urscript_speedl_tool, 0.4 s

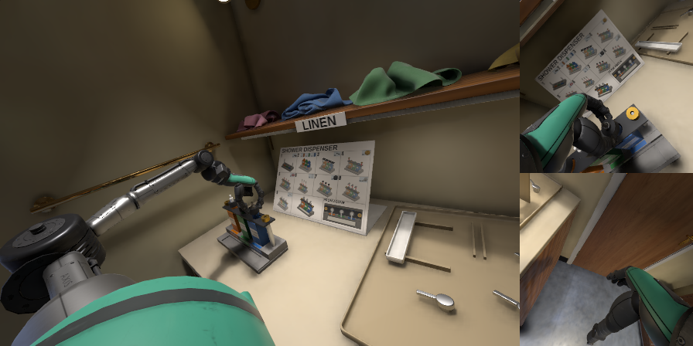R 372 345 -166, 0 100 0, 91 0 41, 96, tips 15 -12 123, 21 106 124, 4 106 125, -13 107 122, -28 104 102. L -100 273 588, 0 100 -1, -85 -1 -53, 27, tips 17 -26 124, 24 -67 125, 6 -68 125, -10 -43 56, -22 -42 51. Base. Head 67 9. Camera 439, -8 27 96, 96 27 0

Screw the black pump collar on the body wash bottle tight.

speedl(in_tool([0.000, 0.000, 0.000, 0.00, 0.00, 0.00]), a=5) # right
rq_move(0) # right
set_thumb([0.000, 0.000, 0.000]) # right
set_index([0.000, 0.000, 0.000]) # right
set_middle([0.000, 0.000, 0.000]) # right
set_ring([0.000, 0.000, 0.000]) # right
set_little([0.000, 0.000, 0.000]) # right
speedl(in_tool([-0.003, 0.001, 0.000, 0.01, -0.01, 2.08]), a=5) # left
rq_move(224) # left
set_thumb([-0.005, 0.006, 0.002]) # left
set_index([0.001, -0.002, 0.001]) # left
set_middle([0.001, -0.002, 0.001]) # left
set_ring([0.000, 0.000, 0.000]) # left
set_little([0.000, 0.000, 0.000]) # left
set_base([0.000, 0.000, 0.000])
set_head([0.00, 0.00])
